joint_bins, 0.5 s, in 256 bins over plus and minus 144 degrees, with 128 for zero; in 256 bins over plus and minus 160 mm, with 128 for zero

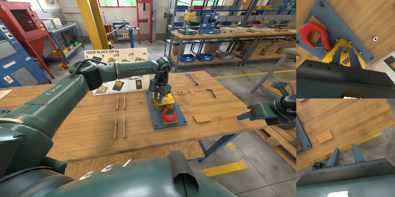R joints 65 75 -61 119 -105 77 31, 456 -321 993, 39 8 -92, 21 -98 1, 40. L joints 86 17 -91 74 -95 89 -156, 532 70 937, 1 4 -100, 55 83 4, 25. Torso joints 405. Base. Head 14 43. Camera 109 21 1338, 71 18 -68, 25 -97 0

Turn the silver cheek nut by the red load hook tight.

128 128 128 128 128 128 128 92 127 128 129 127 127 129 182 59 128 128 128 128 128 128
